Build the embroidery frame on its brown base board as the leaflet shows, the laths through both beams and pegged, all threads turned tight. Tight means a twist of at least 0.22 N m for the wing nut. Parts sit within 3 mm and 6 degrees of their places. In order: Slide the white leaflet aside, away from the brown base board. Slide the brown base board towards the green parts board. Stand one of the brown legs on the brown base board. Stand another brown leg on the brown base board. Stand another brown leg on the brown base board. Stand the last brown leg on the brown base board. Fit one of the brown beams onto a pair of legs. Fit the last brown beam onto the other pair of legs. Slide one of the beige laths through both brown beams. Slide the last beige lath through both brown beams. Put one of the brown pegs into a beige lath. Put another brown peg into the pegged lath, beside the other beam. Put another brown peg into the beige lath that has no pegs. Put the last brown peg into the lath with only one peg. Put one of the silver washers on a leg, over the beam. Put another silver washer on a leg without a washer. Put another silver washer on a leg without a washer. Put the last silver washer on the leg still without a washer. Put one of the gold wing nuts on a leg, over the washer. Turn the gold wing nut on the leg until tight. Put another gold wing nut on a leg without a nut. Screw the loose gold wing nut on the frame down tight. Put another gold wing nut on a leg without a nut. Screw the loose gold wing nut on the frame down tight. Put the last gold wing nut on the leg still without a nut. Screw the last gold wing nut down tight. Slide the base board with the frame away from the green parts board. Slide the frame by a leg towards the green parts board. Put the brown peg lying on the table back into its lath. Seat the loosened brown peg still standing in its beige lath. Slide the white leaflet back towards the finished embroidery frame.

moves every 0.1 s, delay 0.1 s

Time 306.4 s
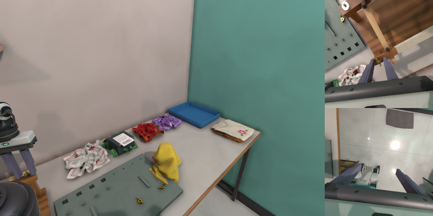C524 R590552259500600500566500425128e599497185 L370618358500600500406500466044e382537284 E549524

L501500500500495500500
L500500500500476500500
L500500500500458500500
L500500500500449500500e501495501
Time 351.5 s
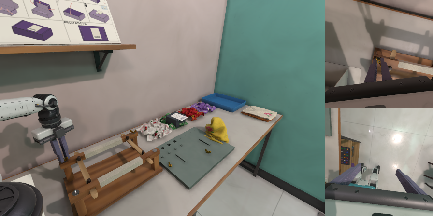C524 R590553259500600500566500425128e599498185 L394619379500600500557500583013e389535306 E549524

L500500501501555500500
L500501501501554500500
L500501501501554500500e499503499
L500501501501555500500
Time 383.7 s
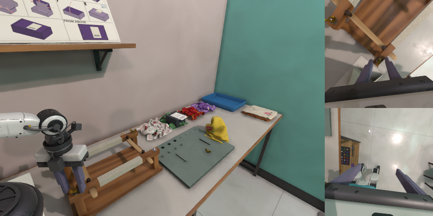C524 R590552259500600500566500425128e599497185 L426618341500600500597500524044e383527284 E549524

L500499500500446500500e501498500
L500500500500445500500
L500500500500445500500e501498501
L500500500500446500500
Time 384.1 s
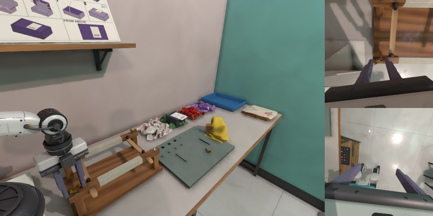C524 R590551259500600500566500425128e599497185 L426617341500600499556500583044e384525284 E549524

L500500500500446501500e500496500
L500499500500446501500
L500500500500448500500e501498501
L500500500500458500500
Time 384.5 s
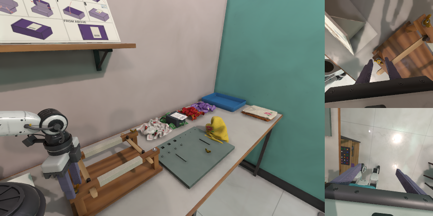C524 R590552259500600500566500425128e599497185 L426617341500600500467500594044e384524284 E549524

L500500500500478500500
L501500500500494500500
hold
L500500500500500500460
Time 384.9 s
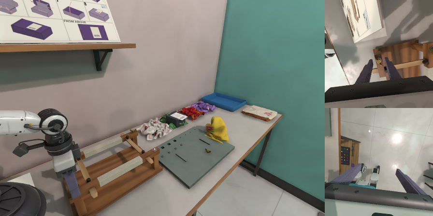C524 R590552259500600500566500425128e599497185 L426617341500600500441500581044e384523285 E549524

L499500500500500500460
L499500500500500500460
L500500500
L500500500500500500468
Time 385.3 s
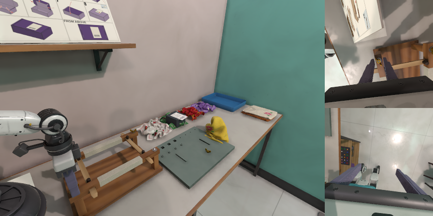C524 R590552259500600500566500425128e599497185 L426617341500600500441500581014e384523285 E549524

hold
L500500500500504500500
L500500500500513500500
L500500500500526500500e499504499
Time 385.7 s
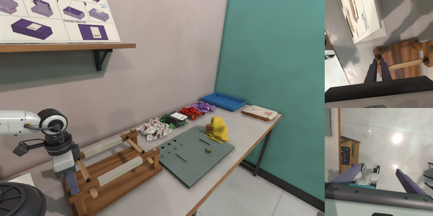C524 R590552259500600500566500425128e599497185 L426617341500600500445500584013e384523285 E549524

L500500500500541500500
L500500500500550500500e498504498
L500500500500554500500
L500500500500555500500e499505500
